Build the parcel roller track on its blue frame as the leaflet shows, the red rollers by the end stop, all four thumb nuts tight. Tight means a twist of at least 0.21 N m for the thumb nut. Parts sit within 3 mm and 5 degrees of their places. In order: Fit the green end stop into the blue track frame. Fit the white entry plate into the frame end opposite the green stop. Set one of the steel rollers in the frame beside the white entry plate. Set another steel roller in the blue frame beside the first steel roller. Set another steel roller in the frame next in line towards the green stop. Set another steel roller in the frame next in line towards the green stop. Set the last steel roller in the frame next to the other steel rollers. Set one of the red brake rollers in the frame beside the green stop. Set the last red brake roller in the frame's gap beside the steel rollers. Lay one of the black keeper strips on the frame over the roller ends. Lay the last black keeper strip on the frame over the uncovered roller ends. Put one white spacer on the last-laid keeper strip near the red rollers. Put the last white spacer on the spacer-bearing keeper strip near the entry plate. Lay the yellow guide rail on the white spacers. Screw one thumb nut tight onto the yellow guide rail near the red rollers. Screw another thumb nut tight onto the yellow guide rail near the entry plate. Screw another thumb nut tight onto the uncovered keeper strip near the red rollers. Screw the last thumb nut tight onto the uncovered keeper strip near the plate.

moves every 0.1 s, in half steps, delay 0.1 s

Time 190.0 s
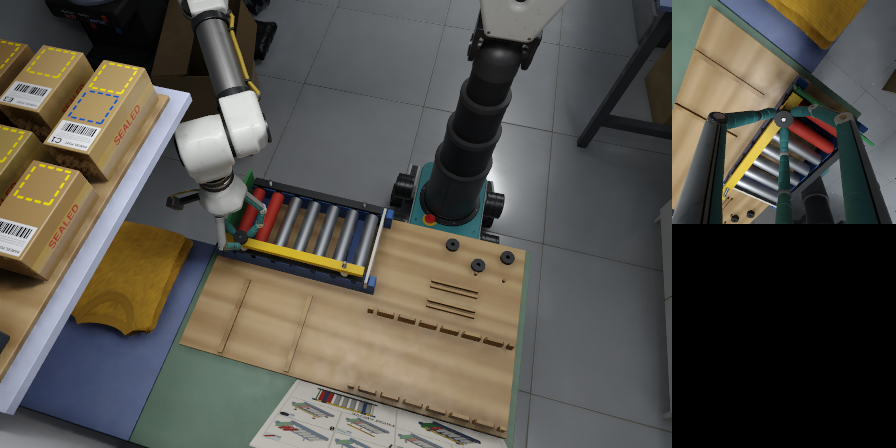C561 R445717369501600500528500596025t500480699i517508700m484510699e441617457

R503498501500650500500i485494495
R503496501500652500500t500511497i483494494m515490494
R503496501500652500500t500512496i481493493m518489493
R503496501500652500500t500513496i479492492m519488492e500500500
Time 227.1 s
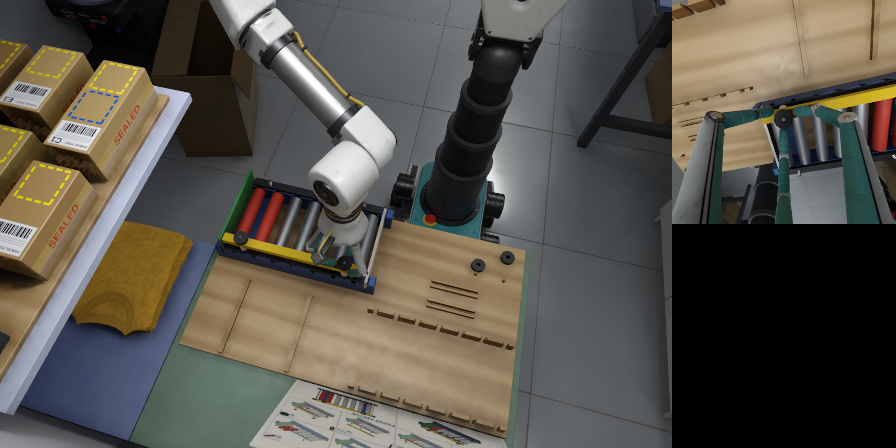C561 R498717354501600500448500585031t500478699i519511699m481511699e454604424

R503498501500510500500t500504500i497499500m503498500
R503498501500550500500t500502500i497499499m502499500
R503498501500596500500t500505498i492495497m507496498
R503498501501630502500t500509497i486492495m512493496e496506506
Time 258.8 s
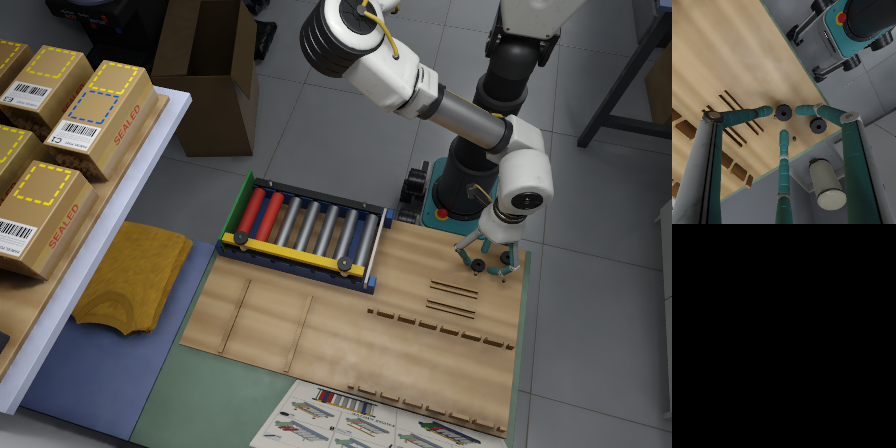C561 R570735363501600500599499513040t500473699i523513700m477513700e498616396

hold
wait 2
R502512504501502502500
R502526504e508516499
R502534504e510520498
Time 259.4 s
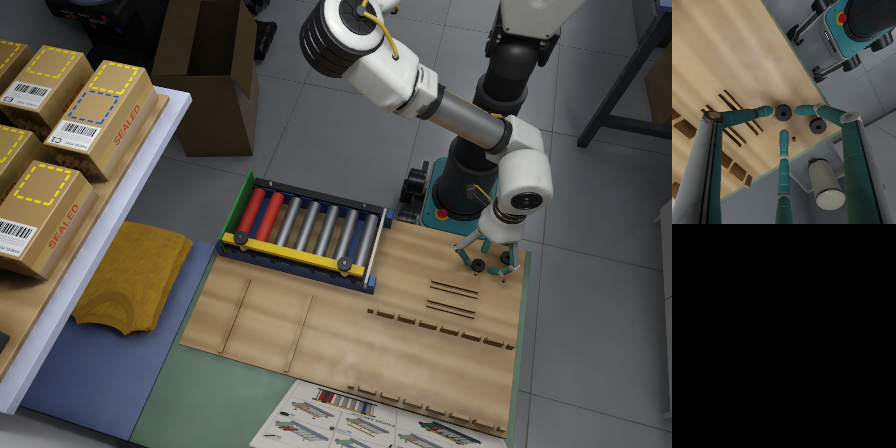C561 R570735363501600500599499513040t500473699i523513700m477513700e498616396

R503530501e506518500
Re506512498
R501510502498500501500
hold
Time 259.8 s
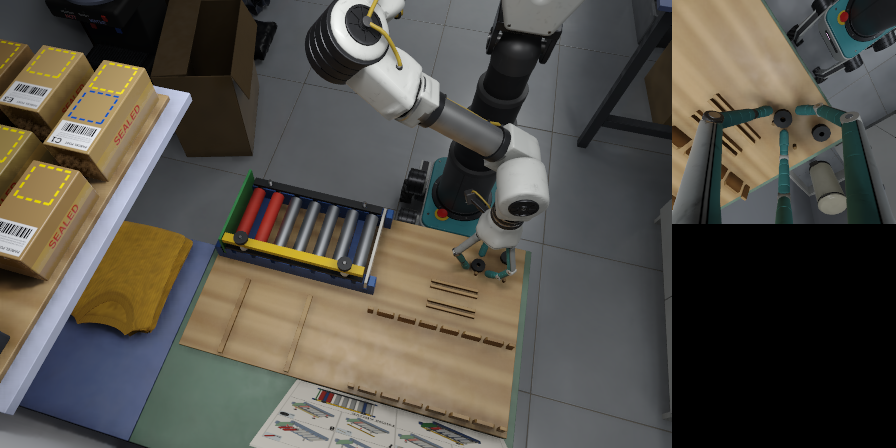C561 R571741363500600501599500513040t500473699i523513700m477513700e500619396

hold
hold
Rt500503500i497499500m503498500
Rt500505500i496498500m505497500
Rt500505500i496498500
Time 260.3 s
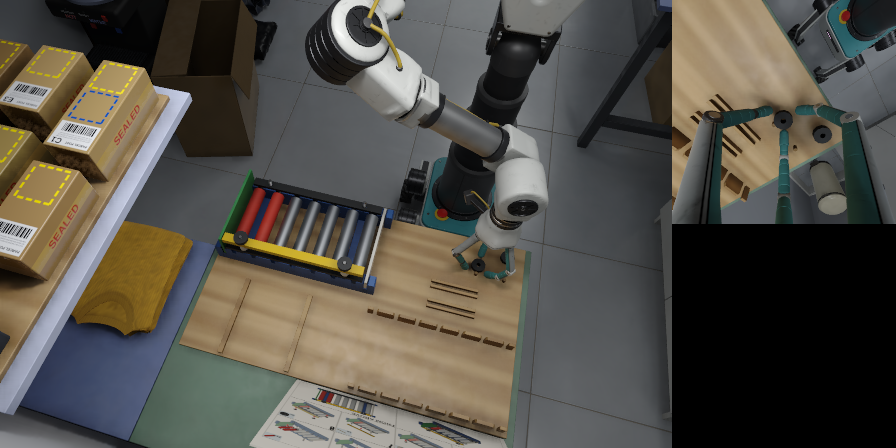C561 R570741363500600500599500513039t500474699i523513699m478513700e500619396

Rt500505500i496497500m505497500
Rt500505500i496497500
Rt500502499i497498499m504498499
Rt500507497i492495497m509494496
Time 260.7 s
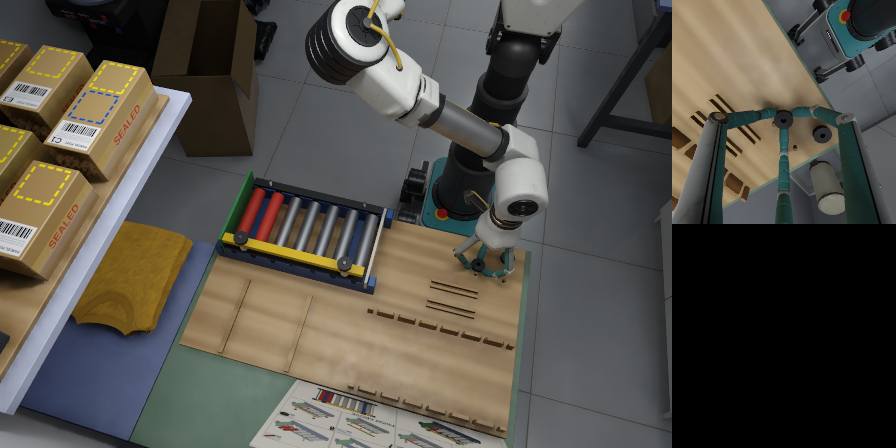C561 R570741363500600500599500513027t500480700i518510699m483510700e500619396

Rt500509497i488494496m513492495
R503496501t500511497i487493496m514491495
R503484501i487493495m514491495
R501472502
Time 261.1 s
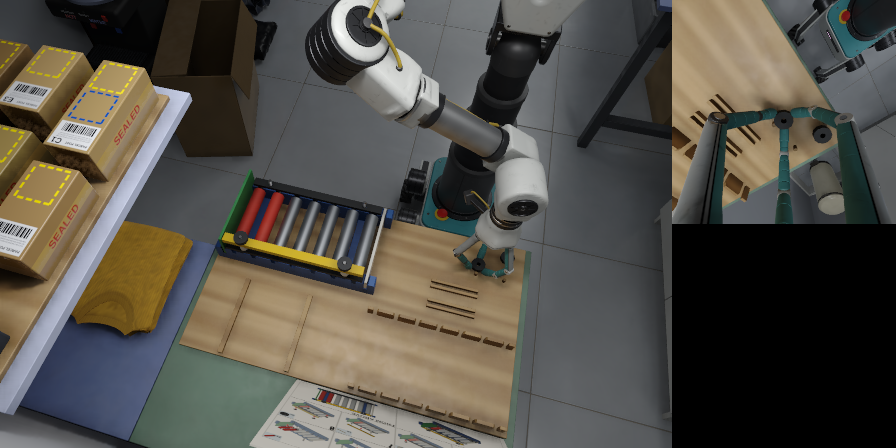C561 R570741363500600500599500513024t500482699i516509699m484509699e500619396

R493462505500498500500i486493495m515490494
R480458510500494500500t500511497
R458458519500484500500
R435460531500476500500
